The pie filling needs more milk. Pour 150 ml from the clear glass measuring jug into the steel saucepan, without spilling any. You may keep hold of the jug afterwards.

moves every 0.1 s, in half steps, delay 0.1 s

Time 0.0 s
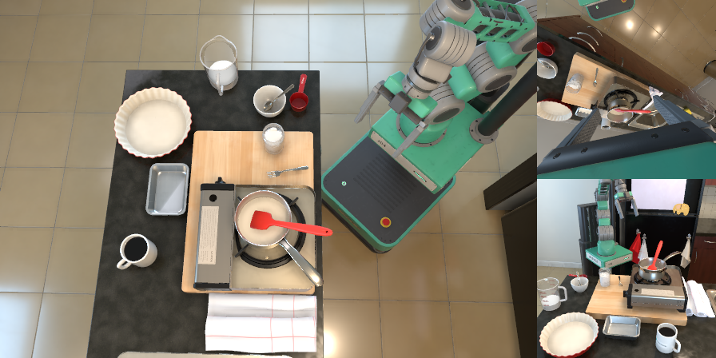C571 R559749359462586467567501426110e648729419

hold
R492502502500504498500
R482504503498508494500
R470508503496512492500
R460512504496516490500
R448518510495524484500
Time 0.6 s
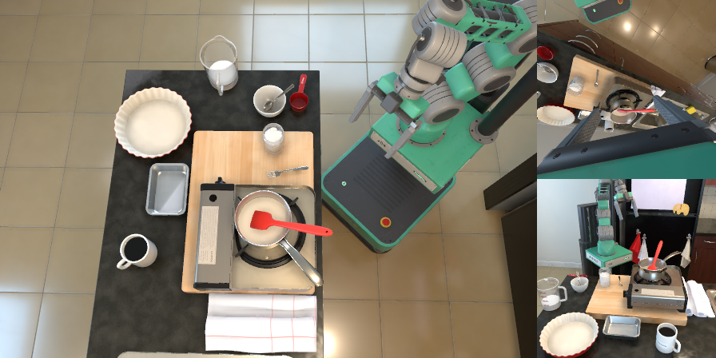C571 R553750359464588468561496421110e644727417

R431524515491532480500
R419530521489540478500
R417534527487544475500
R421536533485548475500
R423536535483548477500
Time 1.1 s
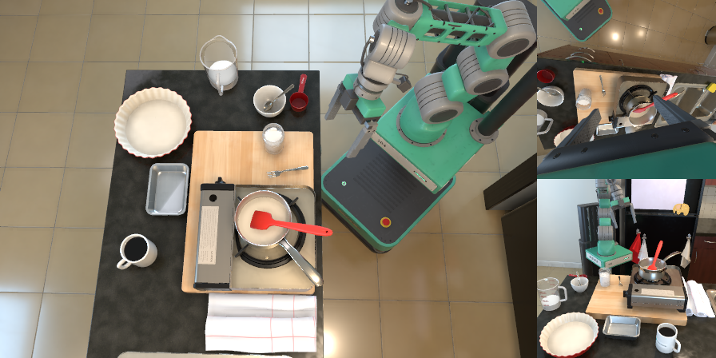C571 R534759365473591470526477406110e627721411

R431532535483548481500
R436532537481550481500
R438534538481550483500
R442532538481548483500
R446528540481550485500
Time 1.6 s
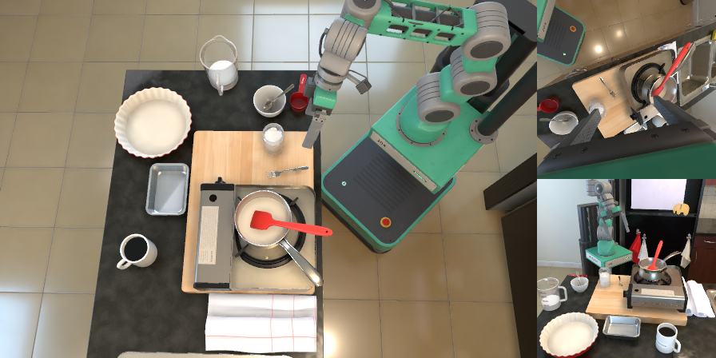C571 R517767375475590465480460411110e616720410

R448528540481550485500
R450528538481550487500
R450526536481550487500
R452526538480550489500
R454524540480550489500
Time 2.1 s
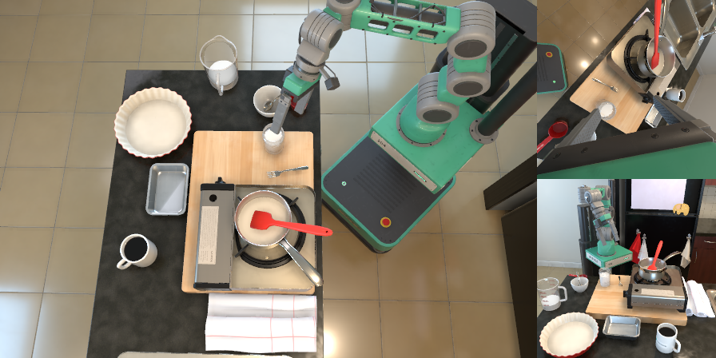C571 R504775385470587461439451438110e610721411

R456524538480550489500
R454526538480552491500
R454528538480552491500
R456526540480552491500
R456526540480550491500
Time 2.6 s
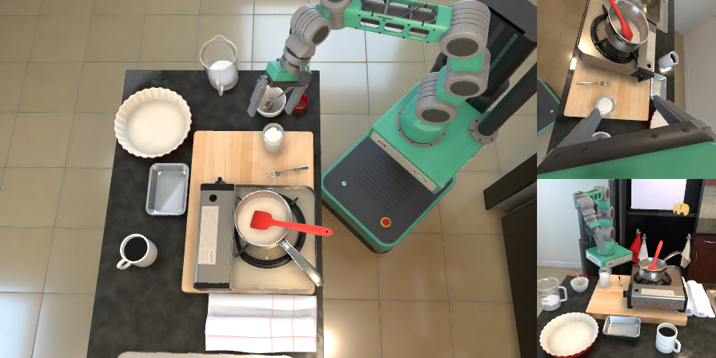C571 R493781395460583462415451481110e607721412

R458528540480550493500
R460528540480552493500
R462528540480552493460
R462530540480552493460
R464532541480552493460
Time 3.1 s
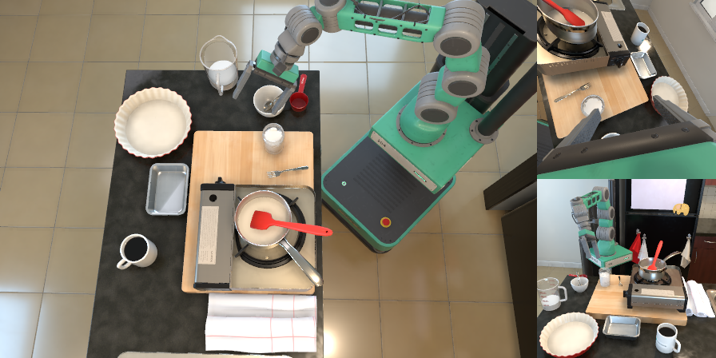C571 R482789405449580468414458530110e604722413

R466532541480552495500
R468534539482552495460
R472534541482552497460
R474532541482552497460
R478532543480552499460
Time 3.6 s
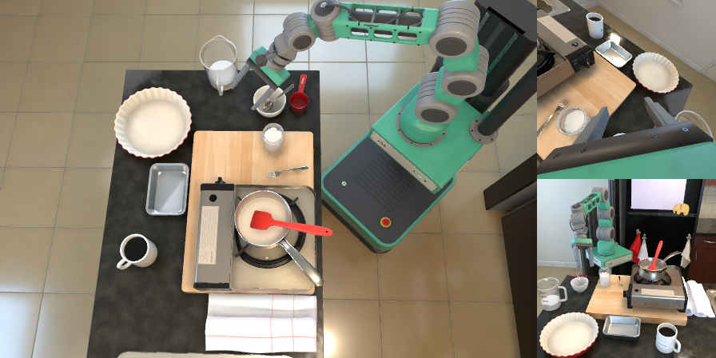C571 R474798416440578479437471572066e602723414

R480534541482552501463
R484532543482552503500
R488532546482552503500
R492530546482552505500
R498526544484548505500
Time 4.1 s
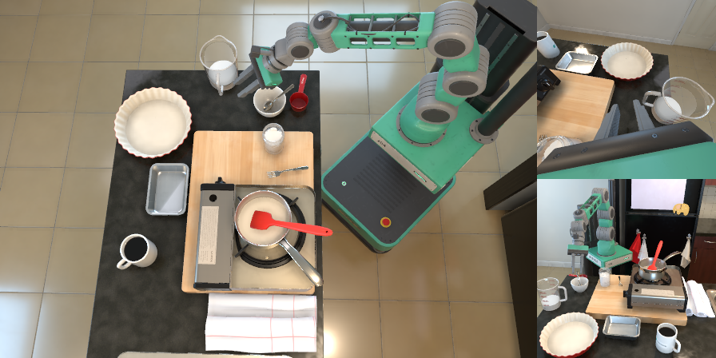C571 R471806428433574496477485596029e602724413

R502520538488540508500
R503514532492532506500
R503510524494522506500
R503506518496516504500
R504504512498510502500
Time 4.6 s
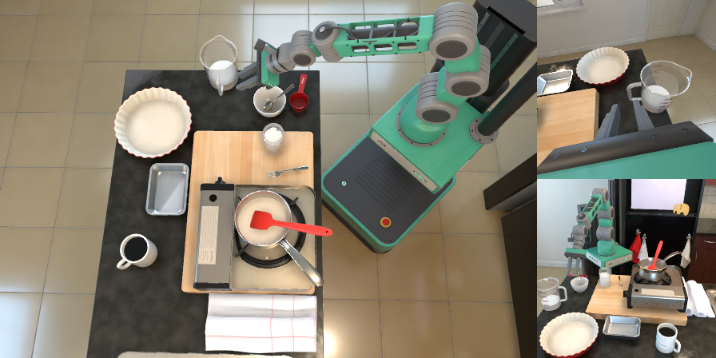C571 R471810436430571508504493600029e603724413

R502502504498506502500
hold
R500500500500500500500
hold
hold
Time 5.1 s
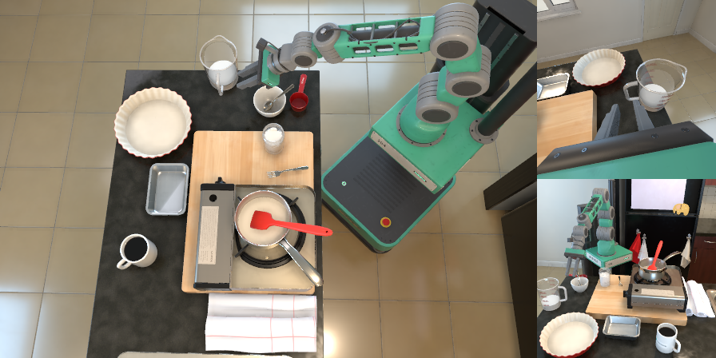C571 R472810436430570509506494600029e603724413

R496504500
R490508500
R478518501
R466528503500498500500
R456542504
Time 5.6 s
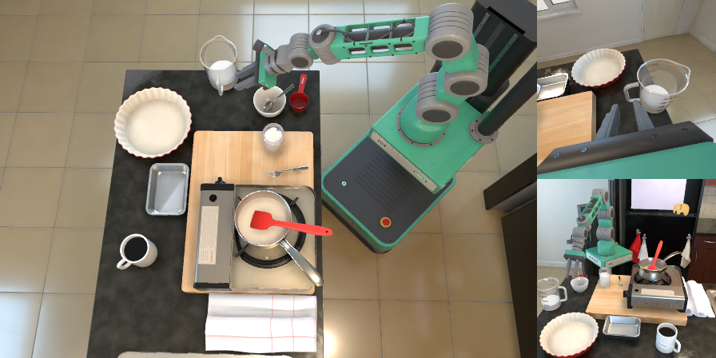C571 R467814436430571509506494600029e598725414

R448550506
R448552506
R452550506
R458542506
R466534505
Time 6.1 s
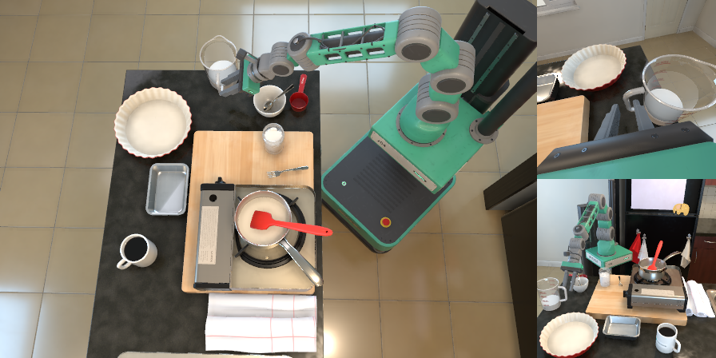C571 R455826438430571508505494600029e582732417

R474526503
R482518501
R488510502
hold
hold
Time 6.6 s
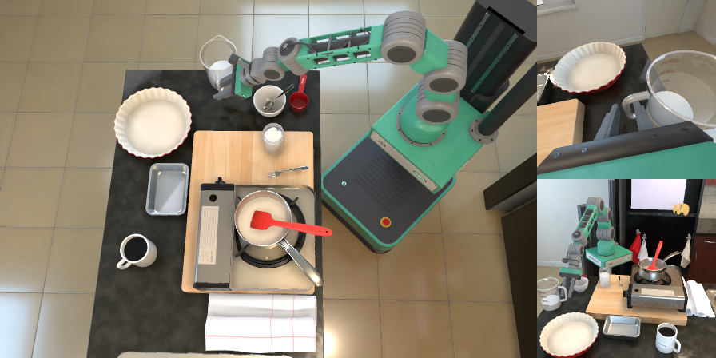C571 R450830438430570508505494600029e577735418

R502498500500500500471
hold
R500500500
hold
hold
hold
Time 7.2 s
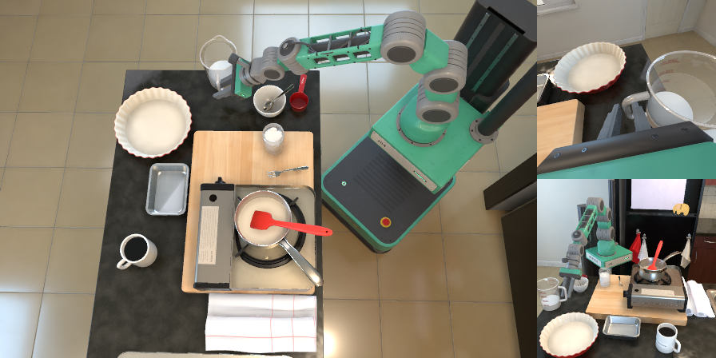C571 R450830439430570508505493600015e577735418

hold
hold
hold
R500496498
R500486498
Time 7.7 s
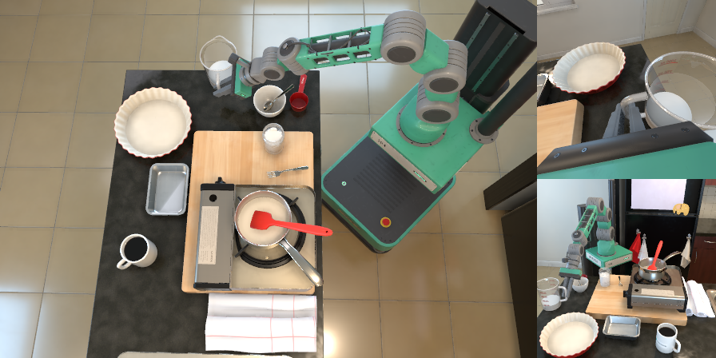C571 R450830439430570509505493600012e577735418

R500468498
R500444500
R498428504
R500422502
R500436500
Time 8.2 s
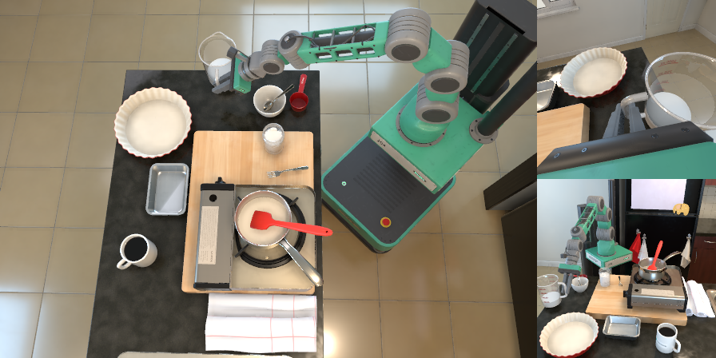C571 R450820438430571507506496600012e581732417

R500454500
R502478500
hold
R502494502
R502494502506500500500
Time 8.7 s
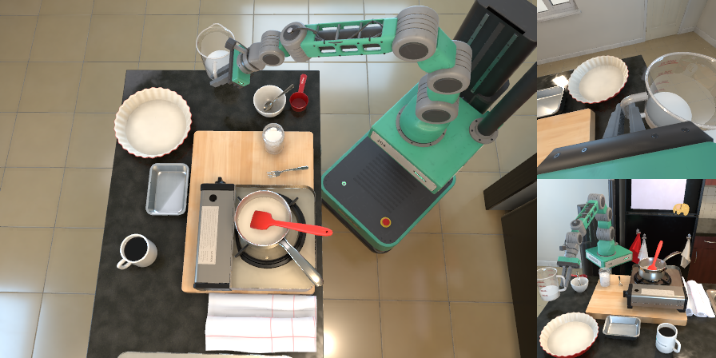C571 R450813438430571507505496600012e583730417

hold
R500494500508500502500
R502492494
R505490486
R509482470
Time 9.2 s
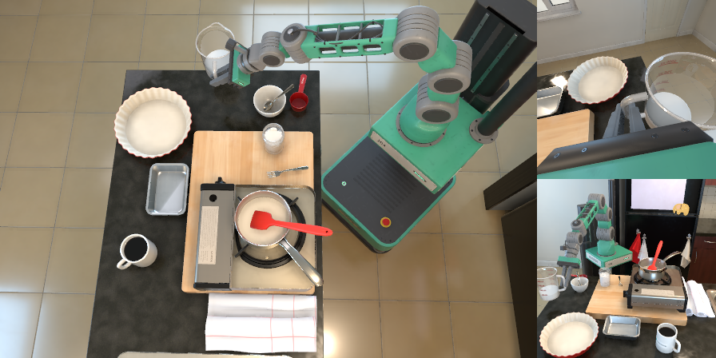C571 R450812438429570508505494600012e584730416

R514472451
R519462431504502500500
R522456415
R522454403504502500500
R524452399
